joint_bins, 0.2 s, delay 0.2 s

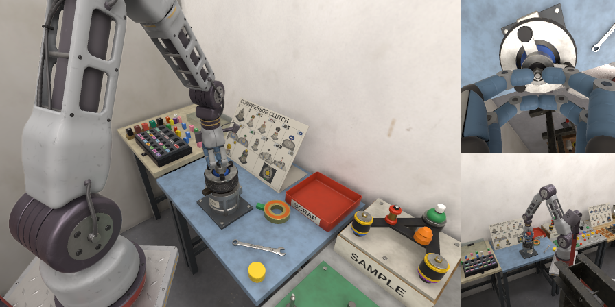R joints 25 24 124 1 32 131, 649 -188 209, 1 0 -100, -92 -39 -1, 8, tips 18 -12 130, 18 12 130, -18 6 130, -18 -6 129. Torso joints 479. Base. Camera -16 -313 709, 82 9 -56, 7 -100 -6

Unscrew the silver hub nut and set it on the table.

131 127 129 126 126 37 0 128 128 128 128 128 128 128 128 128 128 128 128 128 128 128 128
